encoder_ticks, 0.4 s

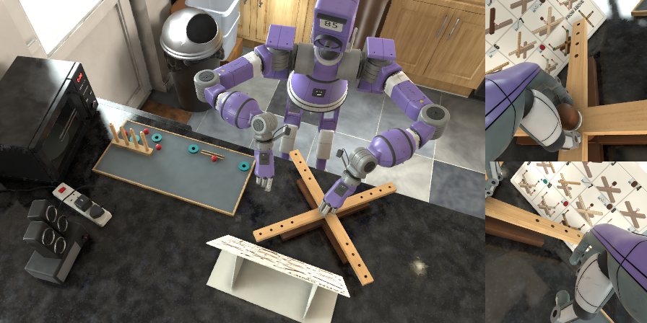R joints 111 52 -82 112 63 -74 53, 538 -152 133, 0 0 -100, 98 17 0, 28, tips 16 18 107, 16 76 107, 6 44 74, -10 40 66. L joints 118 39 -98 95 77 -52 29, 576 79 93, -2 0 -100, -84 54 2, 40, tips 15 -19 124, 24 -74 125, 6 -74 125, -10 -40 66. Torso joints 460. Base. Camera 1289 -107 1345, -56 -10 -82, -18 98 1
3315,2635,1117,3320,2768,1212,2650,28,16,18,107,16,76,107,6,44,74,-10,40,66,3393,2495,928,3134,2928,1455,2383,40,15,-19,124,24,-74,125,6,-74,125,-10,-40,66,460,0,0,2048

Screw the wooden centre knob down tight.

3314,2635,1116,3320,2767,1212,2650,27,16,17,107,16,76,107,6,44,74,-10,41,65,3407,2389,913,3165,2717,1152,3039,40,14,-20,124,24,-74,125,6,-74,125,-10,-40,66,461,0,0,2048
